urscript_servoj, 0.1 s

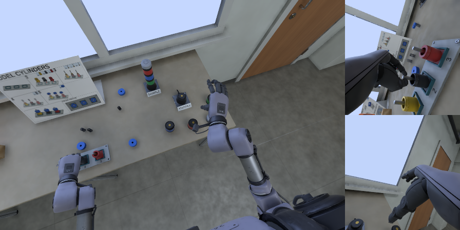R joints -19 14 140 148 50 -125, 457 -266 1124, 72 -12 -68, 57 -46 68, 96, tips 15 -12 123, 26 105 124, 5 106 125, -16 106 122, -40 102 103. L joints -22 21 106 -8 -25 -5, 428 413 937, 42 43 -80, -89 38 -26, 1, tips 15 -36 124, 21 -58 125, 5 -45 63, -12 -43 56, -28 -41 50. Torso joints 598. Base. Camera 213 -19 1685, 34 -12 -93, -34 -94 0
servoj([-0.3305, 0.2424, 2.4452, 2.5857, 0.8728, -2.1834]) # right
rq_move(0) # right
set_thumb([0.015, -0.012, 0.123]) # right
set_index([0.026, 0.105, 0.124]) # right
set_middle([0.005, 0.106, 0.125]) # right
set_ring([-0.016, 0.106, 0.122]) # right
set_little([-0.040, 0.102, 0.103]) # right
servoj([-0.3922, 0.3744, 1.8533, -0.1461, -0.4366, -0.0932]) # left
rq_move(253) # left
set_thumb([0.015, -0.036, 0.124]) # left
set_index([0.021, -0.058, 0.125]) # left
set_middle([0.005, -0.045, 0.063]) # left
set_ring([-0.012, -0.043, 0.056]) # left
set_little([-0.028, -0.041, 0.050]) # left
set_torso([0.598])
set_base([0.000, 0.000, 0.0000])

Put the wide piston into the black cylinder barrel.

servoj([-0.3292, 0.2442, 2.4449, 2.5863, 0.8741, -2.1826]) # right
servoj([-0.3844, 0.4007, 1.9485, -0.0610, -0.5248, -0.1624]) # left
rq_move(249) # left
set_thumb([0.015, -0.034, 0.124]) # left
set_index([0.021, -0.060, 0.125]) # left
set_base([0.000, 0.000, 0.0001])
